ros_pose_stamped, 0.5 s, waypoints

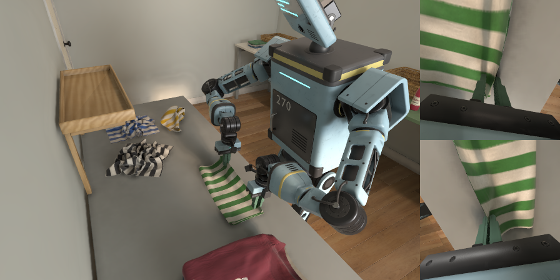R 302 -128 856, 7 1 -100, 100 1 7, 3. L 279 117 814, 10 -1 -99, -99 0 -10, 17. Base. Camera 735 693 1611, -33 -76 -56, -92 39 0
right_pose: {position: {x: 0.3023, y: -0.1282, z: 0.8558}, orientation: {x: 0.704, y: 0.709, z: 0.027, w: 0.021}}
right_gripper: {position: 0.0026}
left_pose: {position: {x: 0.2785, y: 0.1175, z: 0.8139}, orientation: {x: -0.706, y: 0.706, z: -0.039, w: 0.034}}
left_gripper: {position: 0.0173}
base: {forward: 0.0000, left: 0.0000, turn_left: 0.000}

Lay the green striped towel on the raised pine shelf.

right_pose: {position: {x: 0.3026, y: -0.1282, z: 0.8557}, orientation: {x: 0.704, y: 0.709, z: 0.027, w: 0.021}}
right_gripper: {position: 0.0000}
left_pose: {position: {x: 0.2847, y: 0.1169, z: 0.8121}, orientation: {x: -0.706, y: 0.706, z: -0.040, w: 0.037}}
left_gripper: {position: 0.0055}
